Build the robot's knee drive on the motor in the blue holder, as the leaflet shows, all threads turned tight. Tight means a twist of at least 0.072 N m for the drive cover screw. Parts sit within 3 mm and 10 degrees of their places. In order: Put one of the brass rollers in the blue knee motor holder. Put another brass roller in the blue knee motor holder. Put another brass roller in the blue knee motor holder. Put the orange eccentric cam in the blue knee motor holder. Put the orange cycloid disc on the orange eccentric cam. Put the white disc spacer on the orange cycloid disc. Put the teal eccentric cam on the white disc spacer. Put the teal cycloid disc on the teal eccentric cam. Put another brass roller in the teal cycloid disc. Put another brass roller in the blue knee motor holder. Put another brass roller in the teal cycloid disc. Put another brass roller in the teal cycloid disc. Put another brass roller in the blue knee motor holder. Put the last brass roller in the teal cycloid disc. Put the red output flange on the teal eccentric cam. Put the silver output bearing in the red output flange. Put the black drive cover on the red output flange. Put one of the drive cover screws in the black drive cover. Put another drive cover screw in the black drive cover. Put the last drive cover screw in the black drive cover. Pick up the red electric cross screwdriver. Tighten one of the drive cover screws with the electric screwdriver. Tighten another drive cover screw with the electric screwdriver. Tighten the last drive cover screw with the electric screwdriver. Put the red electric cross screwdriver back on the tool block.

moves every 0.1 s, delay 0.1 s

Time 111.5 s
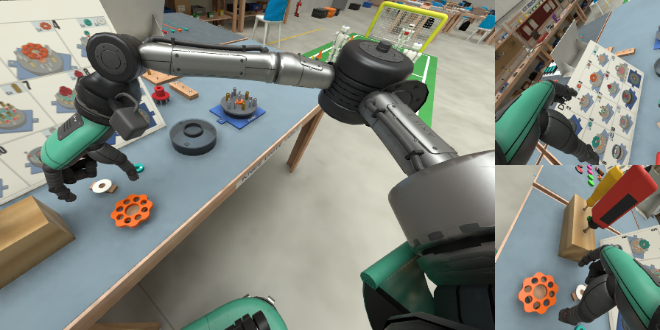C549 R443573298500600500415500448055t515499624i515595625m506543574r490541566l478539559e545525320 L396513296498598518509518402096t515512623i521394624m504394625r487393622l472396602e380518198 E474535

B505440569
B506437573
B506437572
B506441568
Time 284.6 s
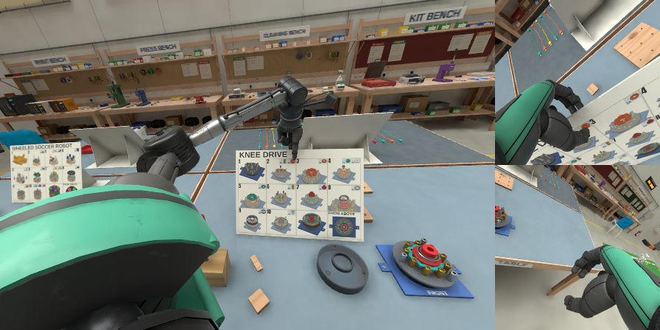C530 R638554219510598515556482581038t515520625i524573625m506574626r490540566l479539560e576536125 L533570389497598479485479403027t515475624i523432625m506433625r490460566l479461560e453539345 E555526

Lt500497500i500504500m500505500
Lt500496500i500504500m500505500
Lt500496500i500504500m500505500
Lt500496500i500504500m500505500
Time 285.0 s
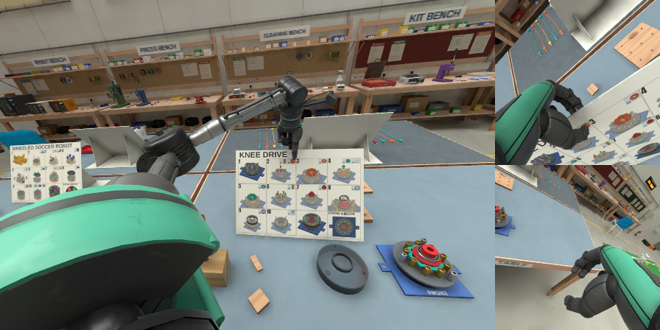C530 R638554219510598515556482581038t515520625i524573625m506574626r490540566l479539560e576536125 L533570389497598479485479403018t515470624i523437625m506439625r490460566l479461560e453539345 E555526

Lt500496500i500505500m500505500
Lt500496500i500505500m500505500
Lt500496500i500505500m500505500
Lt500496500i500505500m500505500
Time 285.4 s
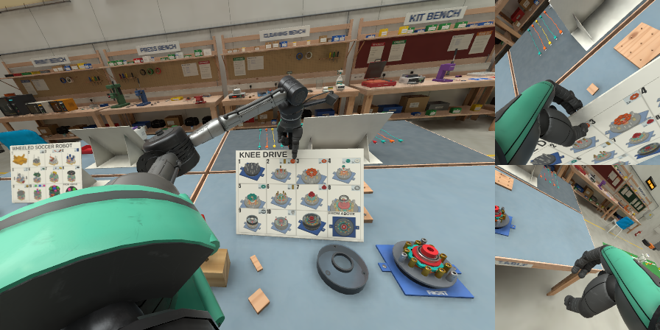C530 R638554219510598515556482581038t515520625i524573625m506574626r490540566l479539560e576536125 L533570389497598479485479403008t516466624i523442625m507444625r490460566l479461560e453539345 E555526

Lt499496500i500505500m500501500
Lt499496500i500505500
Lt500496500i500505500
Lt500495500i500501500
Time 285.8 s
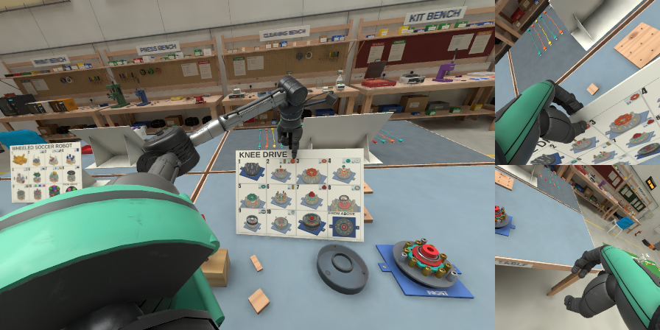C530 R638554219510598515556482581038t515520625i524573625m506574626r490540566l479539560e576536125 L533570389497598479485479403002t515462625i524446626m507445626r490460566l479461560e453539345 E555526

Lt501494498i499505498m499504498r500500499
Lt502482492i497511495m499510495r500500497l501499498
Lt504471485i496518492m499516491
Lt504468483i495518491m499516491r500500497l501500497
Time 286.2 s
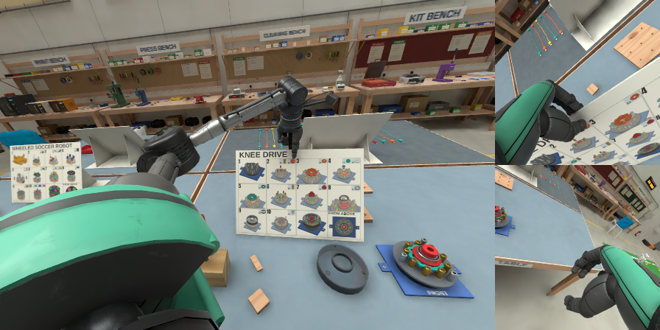C530 R638554219510598515556482581038t515520625i524573625m506574626r490540566l479539560e576536125 L533570389497598479485479403000t516460624i527448625m503447625r490460564l479460558e453539344 E555526

L500499500r500500497l500500497
hold
Lr500500497l500500498
Li490517491r500500497l501499498
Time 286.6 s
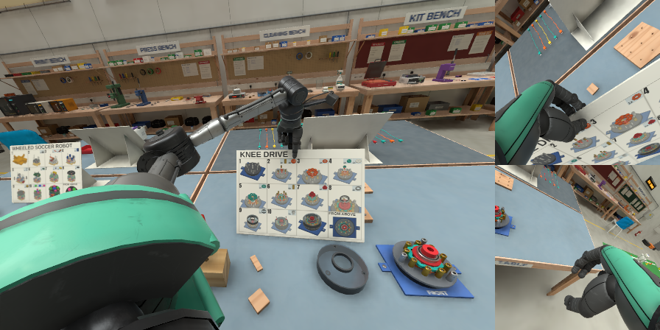C530 R638554219510598515556482581038t515520625i524573625m506574626r490540566l479539560e576536125 L533570389497598479486479403000t517460624i529448625m505448625r490460561l479460555e453539345 E555526

hold
L499499500i491518491r500499497l500499498
L494499501
L487499501
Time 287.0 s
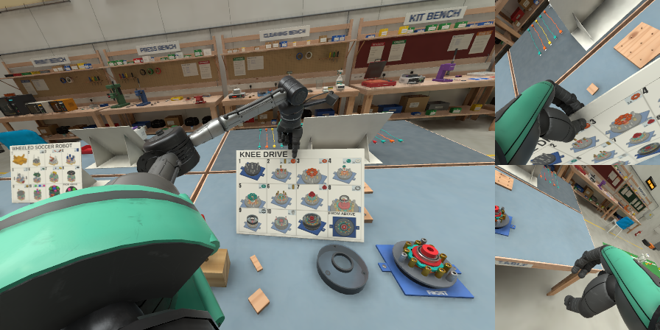C530 R638554219510598515556482581038t515520625i524573625m506574626r490540566l479539560e576536125 L532570389497598479485479403000t516459623i523447625m505447625r491459558l479459553e452539344 E555526

L480499501500499500500t503470484r499499499l500499498
L474499502
L470499503500499500500
L467499504500499500500r500499499
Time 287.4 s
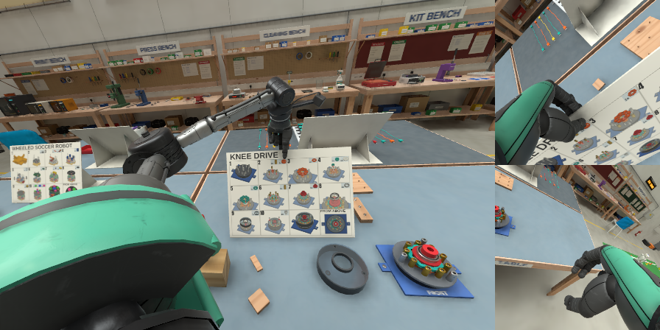C530 R638554219510598515556482581038t515520625i524573625m506574626r490540566l479539560e576536125 L521570390497598479487479403000t516459623i522447626m505447625r490458557l478458551e443538342 E555526

L466499503500498500500
L466499503
L470499503t502471484i497520490r500499499
L475500502
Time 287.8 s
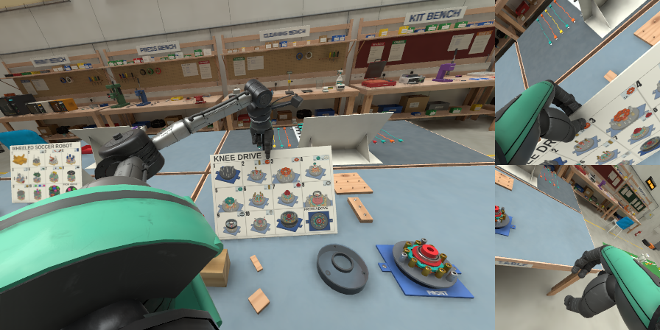C530 R638554219510598515556482581038t515520625i524573625m506574626r490540566l479539560e576536125 L506570392498598479488479403000t516459623i523446626m505448625r490457556l478458551e432536337 E555526

L482500502500499500500
L487499501t500477489i496515493m500511494
L493499501t500492497i498505498m500504498
Lt500501500i500499500m500499500
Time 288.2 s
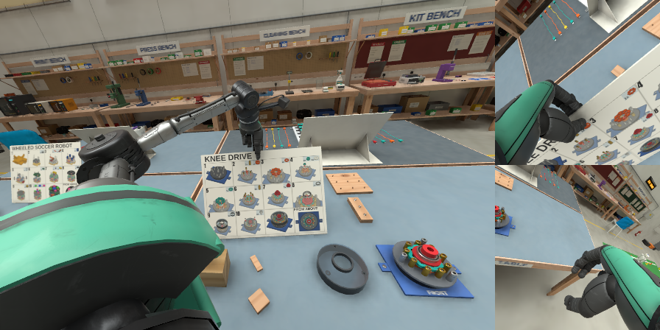C530 R638554219510598515556482581038t515520625i524573625m506574626r490540566l479539560e576536125 L501570392498598479489479403000t516459623i522446626m504448625r490457556l478458551e428536335 E555526

Li501499500
Lt500501500i500498500m500498500
Lt500502500i500498500m500498500
Lt500506500i500493500m500494500r500501502l500501501
